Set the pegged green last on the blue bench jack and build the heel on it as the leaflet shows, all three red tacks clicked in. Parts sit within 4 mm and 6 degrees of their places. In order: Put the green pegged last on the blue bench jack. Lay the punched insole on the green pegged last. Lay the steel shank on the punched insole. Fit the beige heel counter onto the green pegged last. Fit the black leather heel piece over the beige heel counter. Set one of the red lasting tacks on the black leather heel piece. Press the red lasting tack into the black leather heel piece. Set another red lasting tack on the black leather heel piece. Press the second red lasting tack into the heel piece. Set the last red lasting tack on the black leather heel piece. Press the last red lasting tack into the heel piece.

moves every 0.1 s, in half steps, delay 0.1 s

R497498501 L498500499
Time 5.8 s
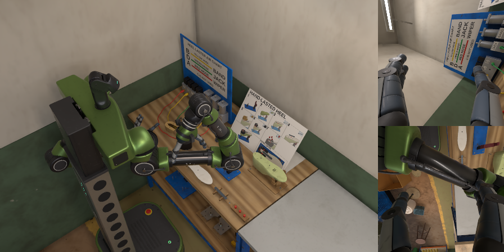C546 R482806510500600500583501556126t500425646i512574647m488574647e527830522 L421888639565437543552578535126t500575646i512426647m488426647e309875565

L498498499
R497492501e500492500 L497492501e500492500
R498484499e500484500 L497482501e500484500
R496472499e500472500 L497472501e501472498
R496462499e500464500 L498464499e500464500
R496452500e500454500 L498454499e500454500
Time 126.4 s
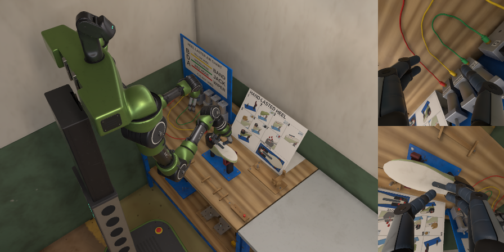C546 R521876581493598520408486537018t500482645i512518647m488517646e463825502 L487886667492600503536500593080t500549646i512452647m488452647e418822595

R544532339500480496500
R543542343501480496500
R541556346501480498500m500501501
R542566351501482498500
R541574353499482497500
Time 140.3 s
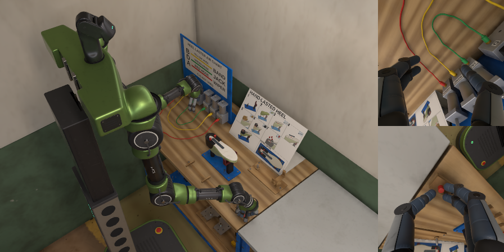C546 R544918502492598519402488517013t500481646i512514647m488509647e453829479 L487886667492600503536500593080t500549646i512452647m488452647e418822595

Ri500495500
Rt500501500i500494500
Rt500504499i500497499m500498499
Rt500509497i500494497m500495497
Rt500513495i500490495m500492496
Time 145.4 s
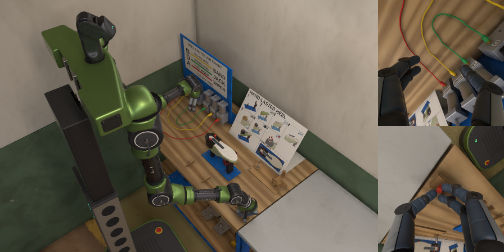C546 R544917502496598520402493516001t500486644i512509646m488500644e450829479 L487886667492600503536500593080t500549646i512452647m488452647e418822595

R500498500t500502499
Rt500499501i500496499m500502501
hold
hold
hold
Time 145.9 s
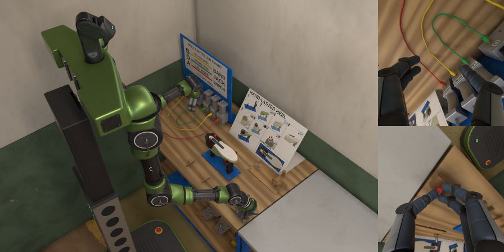C546 R544917502497598521402494516002t500486644i512509646m488501645e449829479 L487886667492600503536500593080t500549646i512452647m488452647e418822595

R498498499501500498500t500502499i500496498m500499500
R498496499t500503499i500495498
R498494499
R498492499
R498490499t500503499
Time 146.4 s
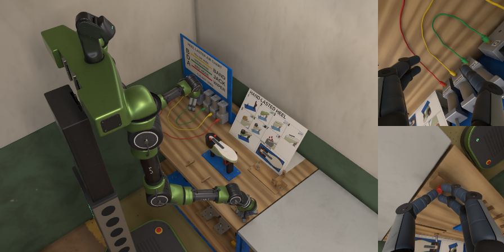C546 R544917502498598521401495516001t500486644i512509646m488500645e449829479 L487886667492600503536500593080t500549646i512452647m488452647e418822595

R498488499
hold
hold
hold
hold
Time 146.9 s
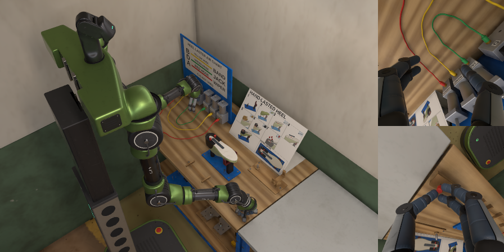C546 R544915502498598521401495516001t500486644i512509646m488500645e448829478 L487886667492600503536500593080t500549646i512452647m488452647e418822595

R498486499
R498472499
R494454509500498500500
R490444524499494502500
R477438558499488504500
R464436591499482504500
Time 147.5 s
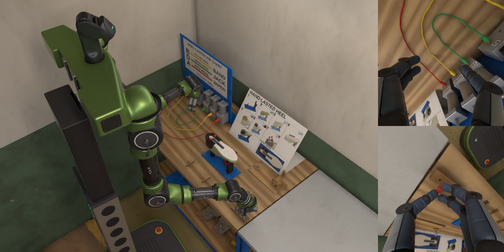C546 R543910504498598521401495515001t500486644i512509646m488500645e446829478 L487886667492600503536500593080t500549646i512452647m488452647e418822595

R453434619498476506500
R448432632500472506500t500503499i500494498m500499500
R448430638499468508500t500504498m500498499
R446430642499464508500t500506498i500492497m500497499
R446430642497462507500t500507497m500497498
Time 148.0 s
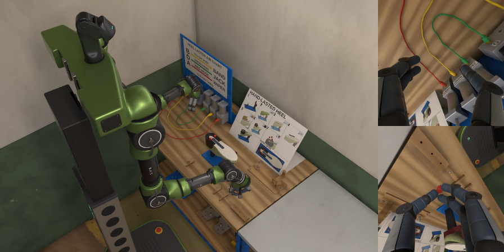C546 R535897524492598518400492501001t500486644i512509646m488499645e445829477 L487886667492600503536500593080t500549646i512452647m488452647e418822595

R444430643496460509500i500490495m500497498
R445432644496460509500t500508497i500489495m500496498
R445434646496460509500t500507498
R444438648496460509500
R441444649495460507500
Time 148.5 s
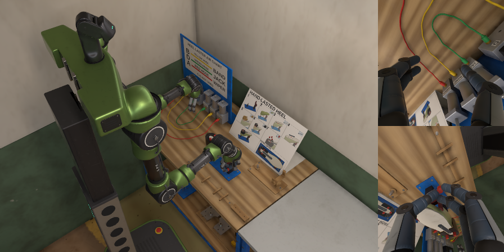C546 R525884552483598512404486476000t500488643i512509646m488497643e453828483 L487886667492600503536500593080t500549646i512452647m488452647e418822595

R441452649495460507500i500488495
R441458651495462507500
R440464653495464507500
R440470653496468505500
R442480647496470505500
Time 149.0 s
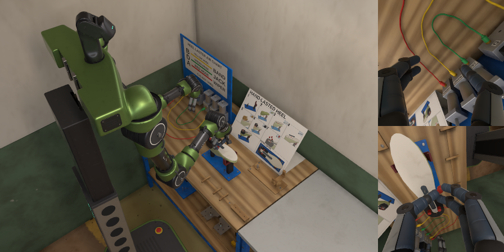C546 R514876581477597502414481452000t500488644i512509646m488497644e463825500 L487886667492600503536500593080t500549646i512452647m488452647e418822595

R446492636497476503500
R458510602497482503500
R472524566499488502500
R485524533
R493514512
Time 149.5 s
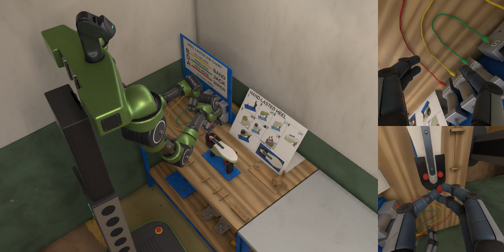C546 R505875605475597495423477440000t500488644i512509646m488497644e468817519 L487886668492600503536500593080t500549646i512452647m488452647e418822595

Rt500503499i500490496m500499500
Rt500500501i500493497m500502501
hold
Rt500501500
Rt500504499
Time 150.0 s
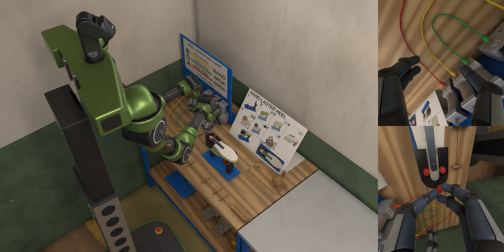C546 R504877607474597495424477439000t500486645i512508646m488498644e468817520 L487886667492600503536500593080t500549646i512452647m488452647e418822595

hold
hold
R500498496
hold
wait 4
R498502495515500484500
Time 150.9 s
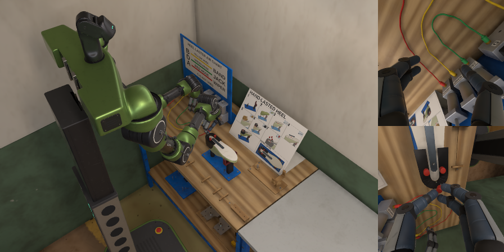C546 R504877607474597495424477439000t500486645i512508646m488499645e468817520 L487886667492600503536500593080t500549646i512452647m488452647e418822595

R497504492531500471500
R494508489542500459500
R494506487545500456500t500505498i500493497m500498500
R494508489535500466500t500506497i500492496m500497499
R496512494t500508497i500491496
